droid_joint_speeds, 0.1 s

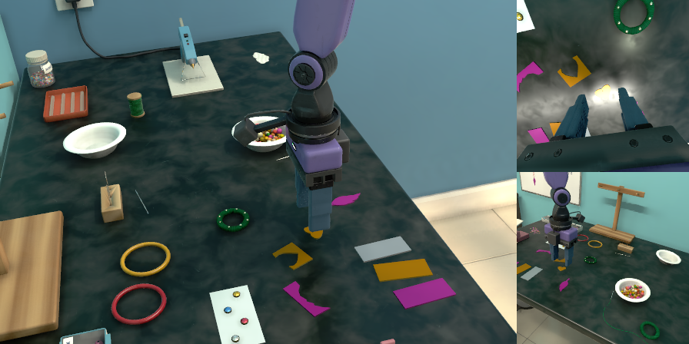R joints 4 -11 57 111 3 11 140, 472 38 42, 1 1 -100, 71 -71 0, 48. Camera 145 653 563, 47 -70 -55, -85 -52 -6

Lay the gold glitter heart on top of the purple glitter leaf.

[-0.01, 0.01, 0.17, -0.09, 0.01, -0.08, -0.01, 0.53]
